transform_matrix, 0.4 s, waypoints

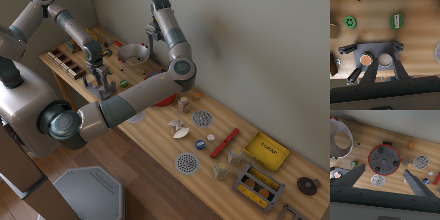R 665 -149 274, 0 0 -100, 0 -100 0, 128. L 468 121 49, 0 1 -100, 0 -100 -1, 44. Base. Camera -115 -799 1117, 49 39 -78, 63 -78 0
right matrix: 1.000 0.000 -0.002 0.665 0.000 -1.000 -0.002 -0.149 -0.002 0.002 -1.000 0.274; gripper: 0.128
left matrix: 1.000 0.003 0.001 0.468 0.003 -1.000 0.006 0.121 0.001 -0.006 -1.000 0.049; gripper: 0.044
base: 0.000 0.000 0.000

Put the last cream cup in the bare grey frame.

right matrix: 1.000 0.000 -0.001 0.664 0.000 -1.000 -0.002 -0.149 -0.001 0.002 -1.000 0.275
left matrix: 1.000 0.003 0.004 0.467 0.003 -1.000 0.003 0.121 0.004 -0.003 -1.000 0.031; gripper: 0.040
